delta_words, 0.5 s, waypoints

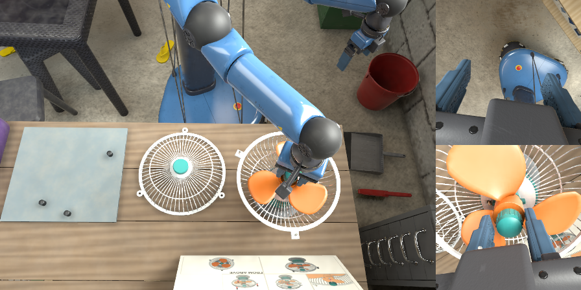R 187 739 228, 0 100 0, 91 0 -42, 42. L 439 817 637, 0 100 0, -82 0 -57, 94. Base. Camera 918, 1 92 38, 100 -2 0

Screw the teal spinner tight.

R right 0 cw 1 close 42 L right 0 B500500500
